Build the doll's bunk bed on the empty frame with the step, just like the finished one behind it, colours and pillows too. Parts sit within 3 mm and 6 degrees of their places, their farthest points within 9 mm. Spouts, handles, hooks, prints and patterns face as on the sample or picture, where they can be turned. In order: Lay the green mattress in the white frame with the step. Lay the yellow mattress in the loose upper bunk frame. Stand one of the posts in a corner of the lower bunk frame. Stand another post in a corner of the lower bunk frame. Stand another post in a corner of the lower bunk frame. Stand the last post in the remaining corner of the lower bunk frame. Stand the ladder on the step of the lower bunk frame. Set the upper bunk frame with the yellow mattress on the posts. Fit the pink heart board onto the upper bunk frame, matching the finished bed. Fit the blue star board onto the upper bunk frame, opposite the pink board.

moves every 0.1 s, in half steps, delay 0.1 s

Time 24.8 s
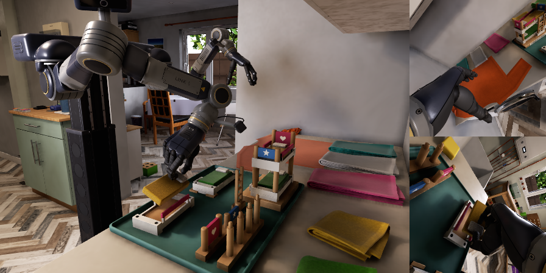C515 R483568413473595514450498413012t518528606i518564608m506545563r490542556l478542551e443489404 L540515558500600500416500555096t515512623i521394624m504394625r487393622l472396602e482520611

R558524458479498473500e518514511
R549544464478498473500e518520511
R531560477482500479500t498502499i501493497r500501500
R513564490489500483500
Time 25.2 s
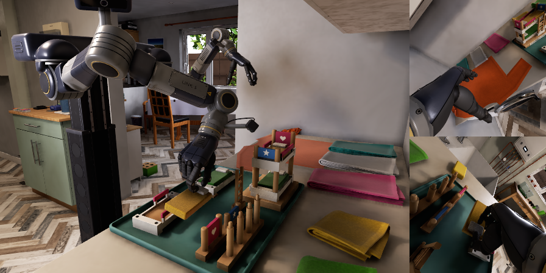C515 R496575404491600499450495413012t518528607i518564608m506545563r490542556l478542551e447491407 L541516558500600500416500555096t515512623i521394624m504394625r487393622l472396602e482520611

R502550498494500491500
R496532499
R496514501
hold
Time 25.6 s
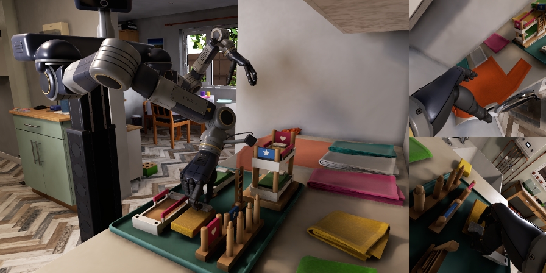C515 R498585403497600495450494414012t516527607i518564608m506545563r490543556l478542551e449498407 L540515558500600500416500555096t515512623i521394624m504394625r487393622l472396602e482520612

hold
hold
R498502498
R498506498
R496508499
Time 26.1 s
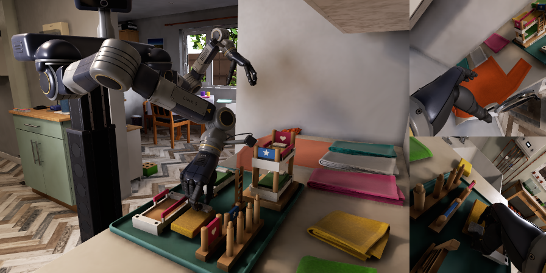C515 R498585403497600495450494414012t516527607i518564608m506545563r490543556l478542551e449498407 L540515558500600500416500555096t515512623i521394624m504394625r487393622l472396602e482520612

R496506501
R498504500
R500504500
Rt500502498
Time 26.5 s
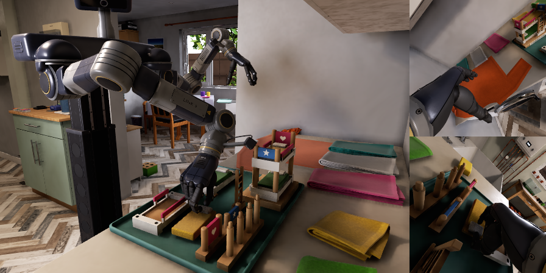C515 R498587403497600495450494414012t516528607i517564608m506545563r490543556l478542551e449499407 L540515558500600500416500555096t515512623i521394624m504394625r487393622l472396602e482520612

R498506500
hold
R498504500
hold
hold
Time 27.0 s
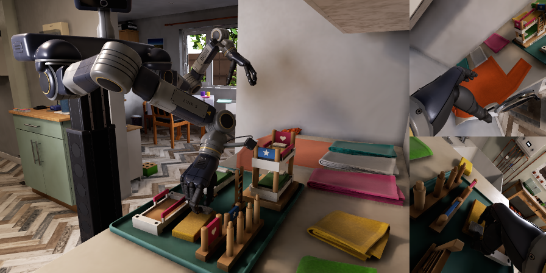C515 R498587403497600495450494414012t516528606i518565608m506545563r490543556l478542551e449500408 L540515558500600500416500555096t515512623i521394624m504394625r487393622l472396602e482520611

R498502500t501501499i501496498
Rt500501500i500499500
Rt500498500i500501500
Rt499496501i499503500
Rt499495502i499504500
R498496498t499493500i499509500m500499503r500499502l500499501
R498486498t500496499i499506499m500499507r500500504l501497503
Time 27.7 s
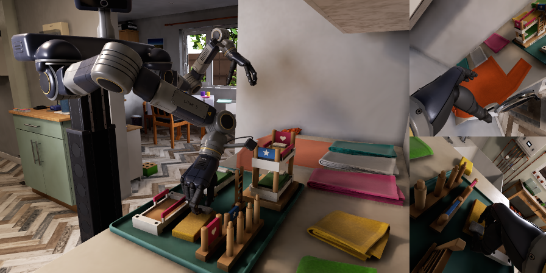C515 R498587403497600495450494414019t515523608i517568608m506545563r490543556l478542551e449500408 L541515558500600500416500555096t515512623i521394624m504394625r487393622l472396602e482520611

R496474501t501498499m500498507r500499504l500499504e498480502
R496466501509500509500m500500506l500500505
R498464498517500518500m500500505r500497504l501499505
R498480498517502520500r500498504
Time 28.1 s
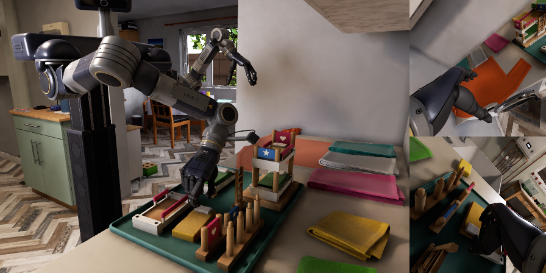C515 R498581403492600500450496413024t516520606i516573608m506543571r490542561l478540556e449497408 L540515558500600500416500555096t515512623i521394624m504394625r487393622l472396602e482520612

R496500501517502516500r500499505l501499503
R496516501512500510500m500500501r500500502
R496520501r500500502l500500501
R496514501500500502500
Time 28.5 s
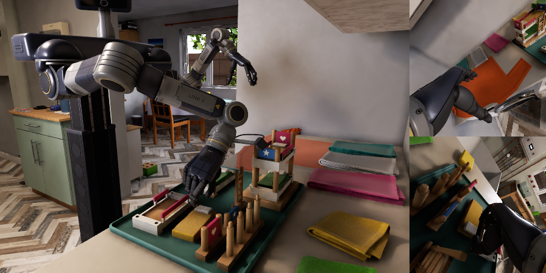C515 R497582403482598510450500414024t516520606i516573608m506543574r490540565l479539560e450500409 L541516558500600500416500555096t515512623i521394624m504394625r487393622l472396602e482520611

hold
hold
hold
R498504498500496498500t501505500i501495500
R498510498502494498500
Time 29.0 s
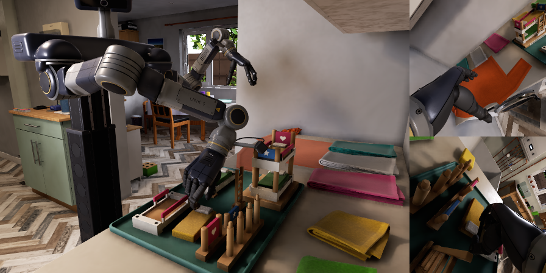C515 R497583404481598510450499414024t516520606i516573608m506543574r490540566l479539560e451501409 L540515558500600500416500555096t515512623i521394624m504394625r487393622l472396602e482520612

R496514499502494500500i501495500
R498516498500494500500t500502500i500495500
R498516498t500502500i500495500
R498512500t500502500i500495500e505502507
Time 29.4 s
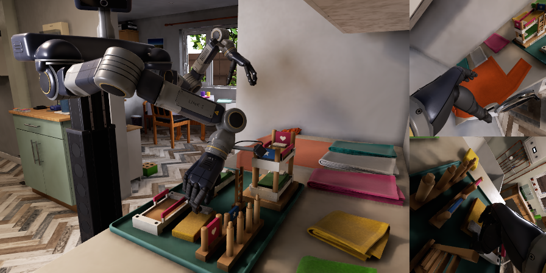C515 R497586403481598510454500411015t517525606i517567608m506543574r490540566l479539560e450502408 L540515558500600500416500555096t515512623i521394624m504394625r487393622l472396602e482520612

R498506500t501503500i501495500e505498507
R498502500t500500499i500499500e500502502
Rt500502499i500497499m500500498r500501498l500500498
Rt500504498i501495497m500500497r500500497l501500497
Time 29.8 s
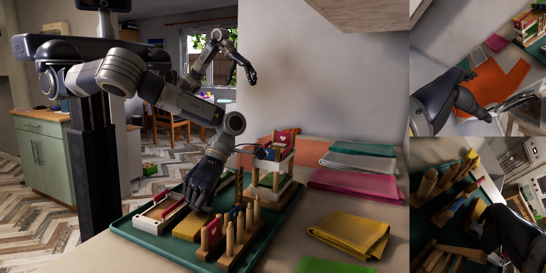C515 R497588403481598509454500411013t517526606i518564608m506543574r490540566l479539560e451503409 L540515558500600500416500555096t515512623i521394624m504394625r487393622l472396602e482520611

Rm500500497r500500497
Rt500505499i501493498m500500497r500500497l501501497
Rm500500497r500500497
Rm500500497r500500497l500500498
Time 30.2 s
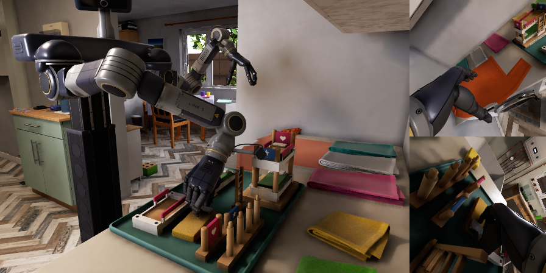C515 R497588403481598509454500411011t517528606i518565608m506543571r490540563l479539556e451503409 L540515558500600500416500555096t515512623i521394624m504394625r487393622l472396602e482520611

R496500501t501504498i501493497m500500497r500500497l500500498
R496492501
R496480501m500500497r500501497l500501498
R496458499
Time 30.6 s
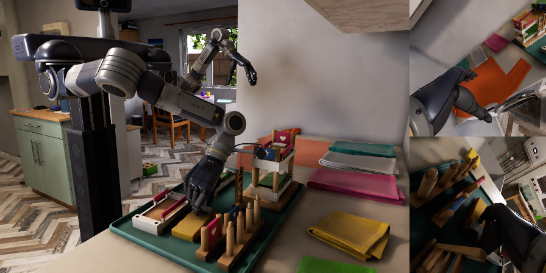C515 R497587403481598510454500411011t518528607i517564608m506544567r491540559l479540554e451502409 L541516558500600500416500555096t515512623i521394624m504394625r487393622l472396602e482520611

R492440501
R480432511500502500500t499504498m500501498r499501499l500501499e483452493
R463436522500504500500
R445454533500504500500
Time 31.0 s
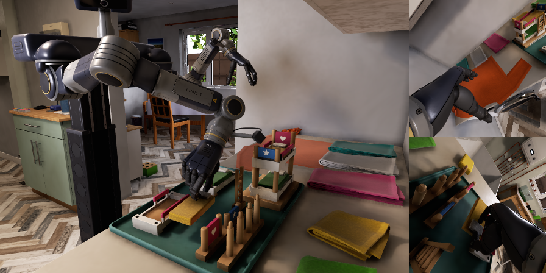C515 R496576404481598510454500411012t518528607i517564608m506544564r490541557l479541552e448494407 L540515558500600500416500555096t515512623i521394624m504394625r487393622l472396602e482520612

R432478543500504500500m500501499r500501499
R434498541500506500500e477484485
R445512533e487490492
R465518522
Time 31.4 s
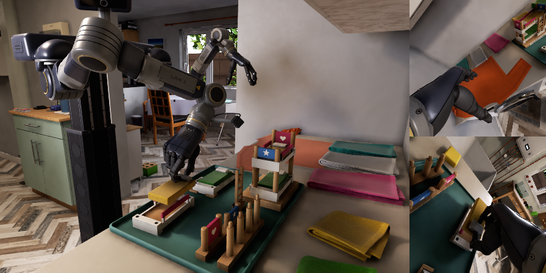C515 R482570413482598510451500413012t517528607i517564608m506545563r490542556l478541551e441487403 L540515558500600500416500555096t515512623i521394624m504394625r487393622l472396602e482520612

R485518508
R494512501
hold
hold
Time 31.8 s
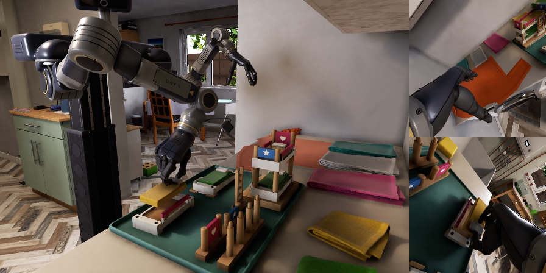C515 R478573416482598510450500413012t517528607i517564608m506545562r490542556l478541551e440488402 L541516558500600500416500555096t515512623i521394624m504394625r487393622l472396602e482520611

hold
R498500500496500511500
R498500500491498522500
R502504502494498523500
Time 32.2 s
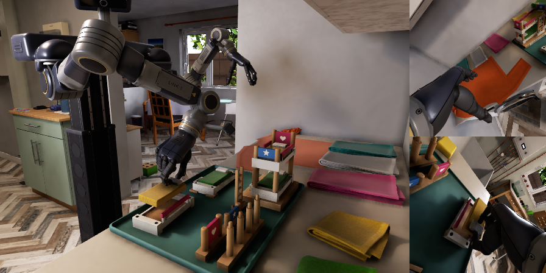C515 R478574416476597508450495413012t517528607i517564608m506545562r490542556l478541551e442489403 L540515558500600500416500555096t515512623i521394624m504394625r487393622l472396602e482520611

R502508500497500521500
R498512498498500512500
R496512499
R499506496
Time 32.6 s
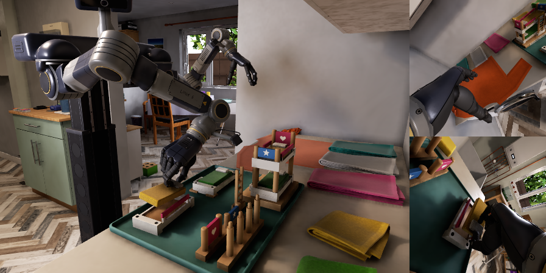C515 R478576416464593505452486413012t517528607i517564608m506545562r490542556l478541551e448494408 L541516558500600500416500555096t515512623i521394624m504394625r487393622l472396602e482520611

R503502495
R504500497
R502502498
R498504498495500493500
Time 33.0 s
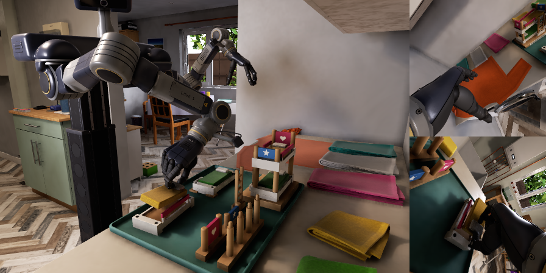C515 R479576415464593505452486413012t517528607i517564608m506545562r490542556l478541551e449495408 L540515558500600500416500555096t515512623i521394624m504394625r487393622l472396602e482520611

R494506501492498487500
R492508501492498485500e496488499
R492512501492498485500
R492514501494500489500
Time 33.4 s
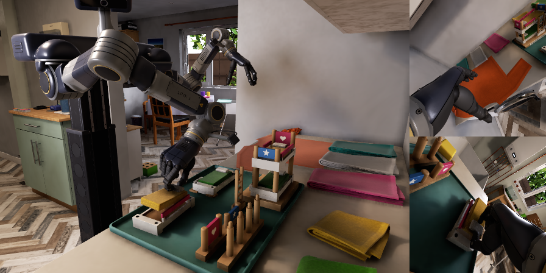C515 R479578415473596499452486414012t517528607i517564608m506545562r490542556l478541551e448493408 L540515558500600500416500555096t515512623i521394624m504394625r487393622l472396602e482520611

R492516501497500492500
R494516501
R496512501
R498508502
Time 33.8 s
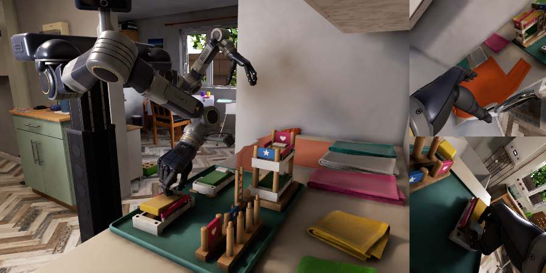C515 R478582415477597497451486414012t517528607i517564608m506545562r490542556l478541551e447494407 L541515558500600500416500555096t515512623i521394624m504394625r487393622l472396602e482520611

R499506506498500500500
R501504506
R501500504502500500500
R498500502506500497500
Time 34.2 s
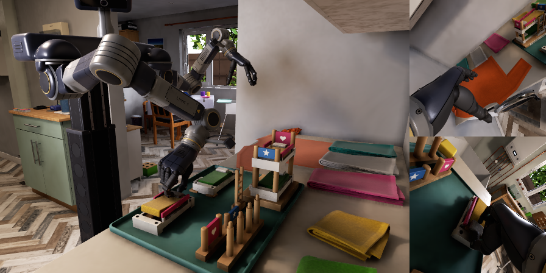C515 R478583416477597496451485414012t517528607i517564608m506545562r490542556l478541551e449496408 L541515558500600500416500555096t515512623i521394624m504394625r487393622l472396602e482520611

R498502498507500495500
R495502497509500494500
R495502497511500494500
R495502495511500492500
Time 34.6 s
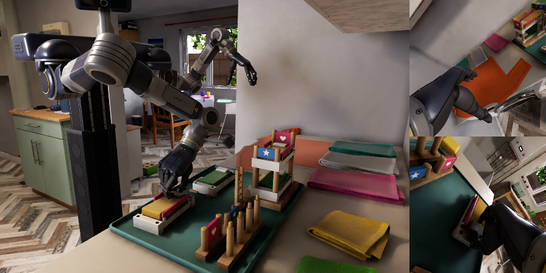C515 R478584416480598502451492413012t517528607i517565608m506545562r490542556l478541551e447495406 L540515558500600500416500555096t515512623i521394624m504394625r487393622l472396602e482520611

R495502495511500492500
hold
hold
hold
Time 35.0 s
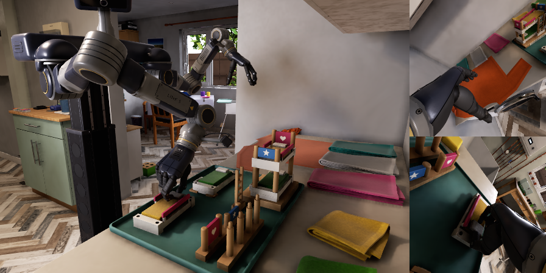C515 R478584416484598508451499413012t517528607i517565608m506545562r490542556l478541551e443495402 L540515558500600500416500555096t515512623i521394624m504394625r487393622l472396602e482520611

hold
hold
R496502499
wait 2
Rt500502499i501496498
R496500499t500499500i500499500
Rt500498500i500501500
Rt500497500i500503500
Rt499496501i499504500
R498498500t499496500i499504500
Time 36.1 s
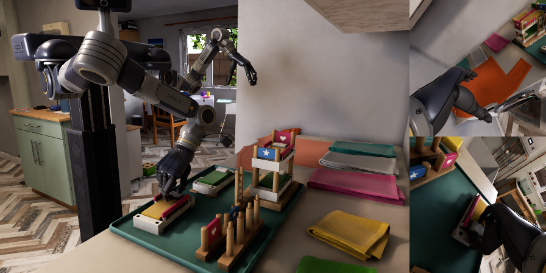C515 R478584416484598508451499413015t517526607i517566608m506545562r490542556l478541551e443495402 L541515558500600500416500555096t515512623i521394624m504394625r487393622l472396602e482520611

R498488500t500499500i500503500m500499503r500499502l500499502e501488504
R500474500500498500500t500500499m500499506r500497503l500499504e499482504
R506458497500492500500r500499506l500499503e492470503
R515448492500484498500m500500506r500500504l501499505
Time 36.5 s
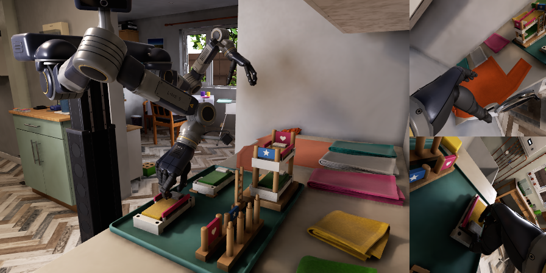C515 R478582416484598508451499413020t517523607i517570608m506544566r490541558l478541553e442492402 L541516558500600500416500555096t515512623i521394624m504394625r487393622l472396602e482520611

R524456486499474496500m500500505r500500503
R531470481497468496500m500499505r500500502l501499503
R535480480497466496500r500500502l500500502
R537486480499464496500r500500502
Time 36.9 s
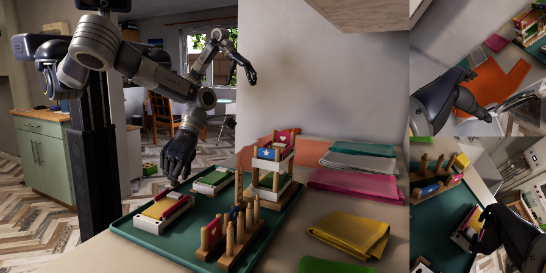C515 R484572413485599504468499405019t517523606i517570608m506544573r490540563l479539558e440486403 L540515558500600500416500555096t515512623i521394624m504394625r487393622l472396602e482520611

R537490480499464496500r500500502l500500501e496488503
R537490480499464494500
R539490480501464494500r500500501e488504488
R537492478501466494500e487516482
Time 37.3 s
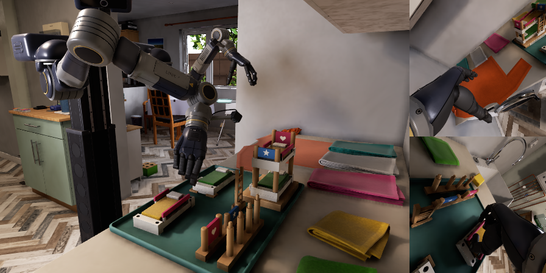C515 R493570408487599500496499400019t517523606i517570608m506543574r490540565l478539560e439484403 L541516558500600500416500555096t515512623i521394624m504394625r487393622l472396602e482520611

R537492478501466494500e487512484
R537492478501464494500e486504488
R537492480501464496500e489500492
R537490480501466496500
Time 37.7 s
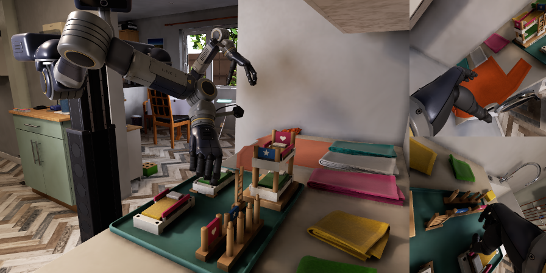C515 R503568404491600498523500403019t517523606i517570608m506543574r490540566l479539560e436485400 L540515558500600500416500555096t515512623i521394624m504394625r487393622l472396602e482520612

R537488480501466494500
R537490478501464494500
R537492478503464495500
R537494478503464495500e488508490
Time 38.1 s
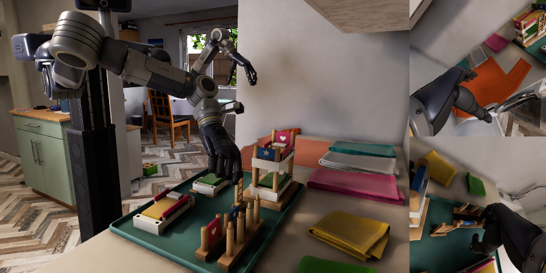C515 R512566399494600497549500413019t517523606i517570608m506543574r490540566l479539560e433486397 L541515558500600500416500555096t515512623i521394624m504394625r487393622l472396602e482520611

R539492480503464495500
R539492480501466496500
R539498478503466495500
R537508478503466495500
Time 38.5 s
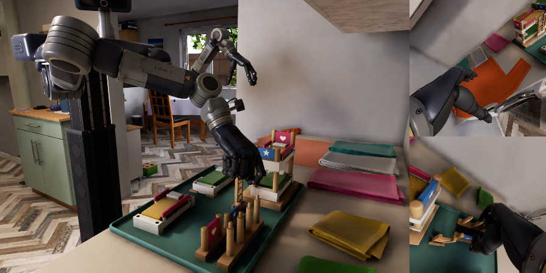C515 R522565395498600498571500429019t517523606i517570608m506543574r490540566l479539560e431489395 L540515558500600500416500555096t515512623i521394624m504394625r487393622l472396602e482520612

R529524481502474498500
R520540485502484498500e514536500
R511538494
R502528500
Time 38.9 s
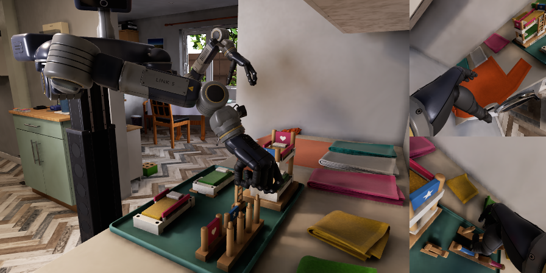C515 R529570390499600500583501445019t517523606i517570608m506543574r490540566l479539560e432497393 L540515558500600500416500555096t515512623i521394624m504394625r487393622l472396602e482520612

R496514501
hold
hold
hold
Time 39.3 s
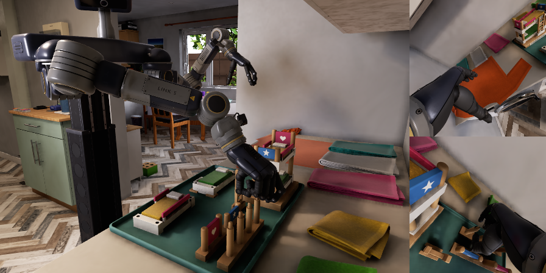C515 R530574391500600500584500445019t517523606i517570608m506543574r490540566l479539560e432499393 L540515558500600500416500555096t515512623i521394624m504394625r487393622l472396602e482520612

hold
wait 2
R498496498
hold
hold
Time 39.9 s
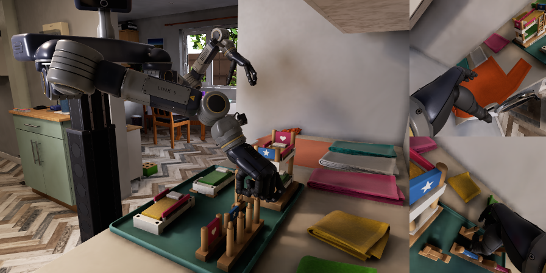C515 R530574390500600500583500445019t517523606i517570608m506543574r490540566l479539560e432499393 L540515558500600500416500555096t515512623i521394624m504394625r487393622l472396602e482520612

hold
Rt501505500i500495500
R496500501500498500500
Ri501495500
Rt500502500i501495500
Ri500495500
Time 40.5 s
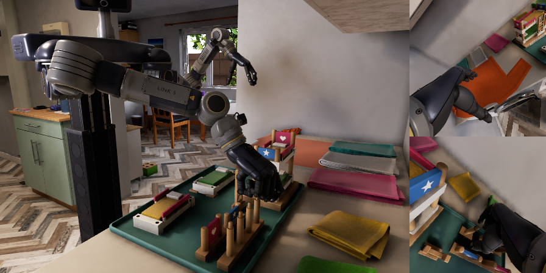C515 R530574390500600500584500446012t517527606i518566608m506543574r490540566l479539560e432499393 L540515558500600500416500555096t515512623i521394624m504394625r487393622l472396602e482520612

Rt500502500i500495500
Rt500503500i500495500
Rt500504500i501494500
Rt500504500i501494500
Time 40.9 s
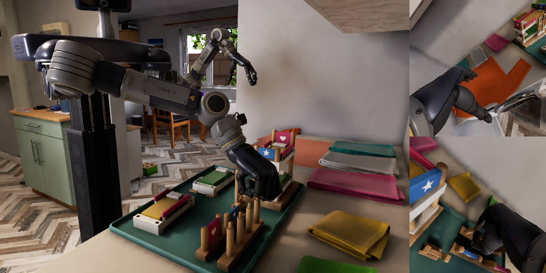C515 R530574390500600500584500446006t517530606i518559608m506543574r490540566l479539560e432499393 L540515558500600500416500555096t515512623i521394624m504394625r487393622l472396602e482520612

Rt500504500i501494499
Rt500504500i500495499
Rt500500499i500499499
Rt501502498i501497498m500500498r500500498l500500498
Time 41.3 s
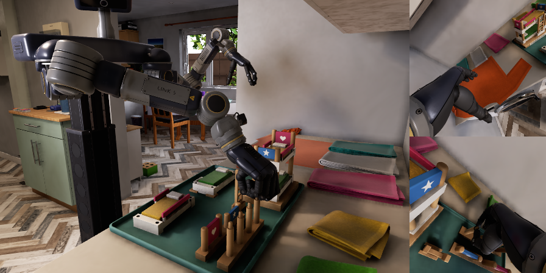C515 R530574390500600500584500446000t517534607i519554609m506543574r490540566l479539560e432499393 L540515558500600500416500555096t515512623i521394624m504394625r487393622l472396602e482520612

Ri501496497m500500497r500500497l501500497
Rt501504498m500500497r500500497
Ri501495498m500500497r500500497l501501497
Rt500503499m500500497r500500497
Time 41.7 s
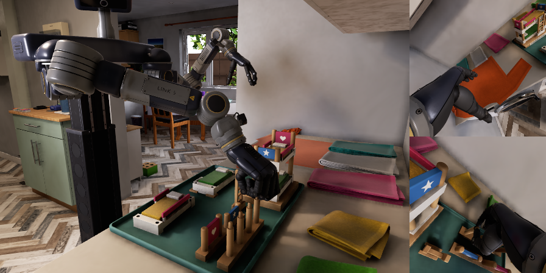C515 R530574390500600500584500446000t518534606i519553608m507543571r490540563l479539557e432499393 L540515558500600500416500555096t515512623i521394624m504394625r487393622l472396602e482520612

R498488498m500500497r500500497l500500498
R496474501m500500497r500501497l500500498
R490452504
R483436511t500503498m500501498l500501498e486460500
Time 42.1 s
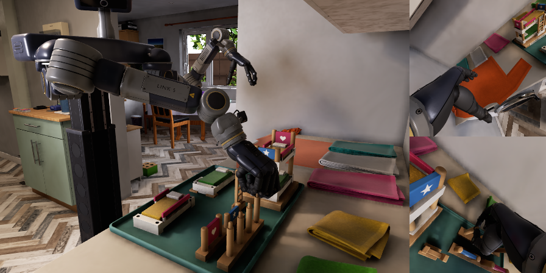C515 R530571390500600500584500446000t518534606i520553608m507543567r490540559l479540554e432498393 L541515558500600500416500555096t515512623i521394624m504394625r487393622l472396602e482520612

R464438526e471448497
R442450542500500498500m500501498r499501499l500501499e458448492
R430468554e452458491
R425488563500500500500e455490485
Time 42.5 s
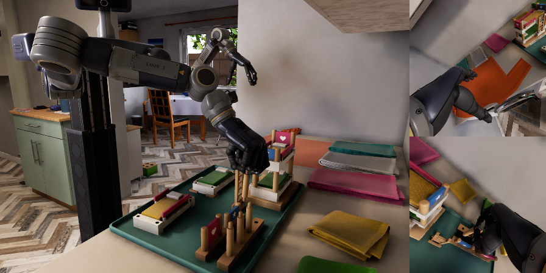C515 R522559396501600499584499446000t518535606i520553608m507544565r490541558l478541552e425487392 L541515558500600500416500555096t515512623i521394624m504394625r487393622l472396602e482520612

R435496573500500500500e469520481
R450498583500500498500e490518489
R470498592e519500507
R491500599500500500500e548494521
